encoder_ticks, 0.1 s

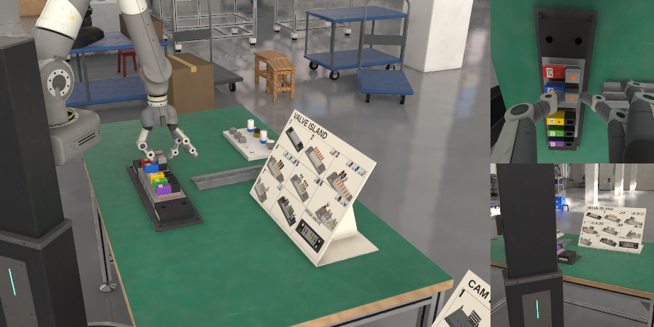R joints 12 29 -10 137 13 17 5, 391 -129 103, 0 0 -100, 69 -73 0, 28, tips 0 -27 175, 30 95 176, 0 24 178, -30 104 172. Torso joints 865. Base. Camera -970 -951 809, 84 33 -42, 37 -93 0
2185,2377,1939,3608,2198,2245,2103,28,0,-27,175,30,95,176,0,24,178,-30,104,172,865,0,0,2048

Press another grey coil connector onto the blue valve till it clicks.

2185,2377,1939,3608,2198,2246,2103,31,0,-28,175,30,107,170,0,27,178,-30,112,166,865,0,0,2048
